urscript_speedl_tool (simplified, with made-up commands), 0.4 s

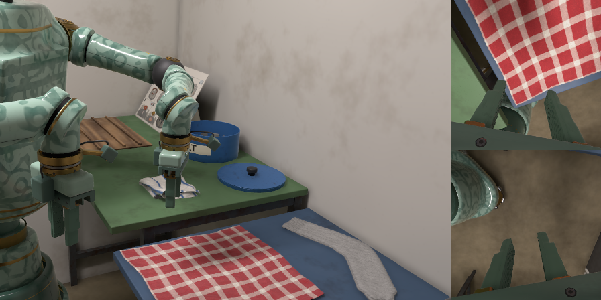R -250 400 679, 0 100 0, 80 0 -60, 30. L -90 435 929, -1 100 0, -10 0 -100, 50. Base. Camera 537, 2 32 95, 100 -7 0

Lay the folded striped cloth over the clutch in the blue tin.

right: speedl(in_tool([0.000, 0.000, 0.000, 0.00, 0.00, 0.00]), a=5)
right: rq_move(184)
left: speedl(in_tool([0.000, 0.000, 0.000, 0.00, 0.00, 0.00]), a=5)
left: rq_move(140)
set_base([0.004, -0.006, -0.111])
